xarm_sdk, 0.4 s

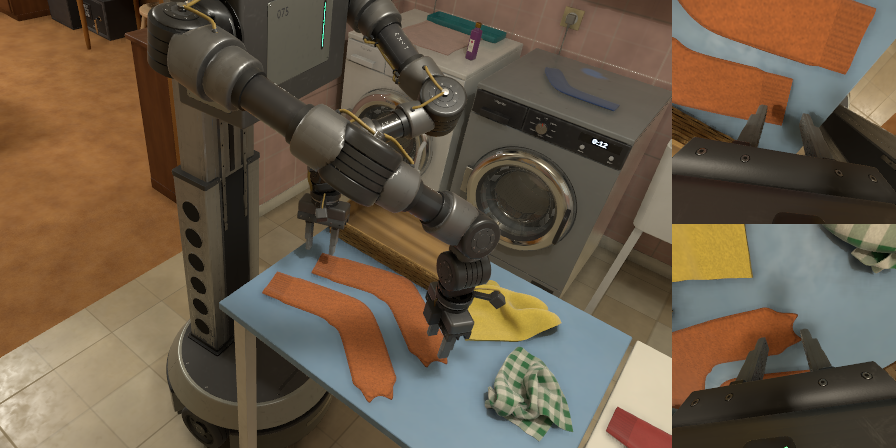R 606 -142 49, -2 2 -100, 74 -67 -3, 46. L 256 -54 49, 7 -12 -99, -96 -26 -4, 46. Base. Camera 769 -894 903, -39 68 -62, 83 55 9
right.set_servo_cartesian([605.8, -142.0, 49.2, -178.1, -0.1, 48.0])
right.set_gripper_position(356)
left.set_servo_cartesian([256.1, -53.9, 49.1, -177.9, -7.9, -75.0])
left.set_gripper_position(358)
base.move(0.0, 0.0, 0.0)

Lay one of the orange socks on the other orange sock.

right.set_servo_cartesian([606.7, -143.5, 40.2, -178.1, -0.1, 48.3])
left.set_servo_cartesian([257.4, -55.7, 40.4, -177.9, -7.9, -75.0])
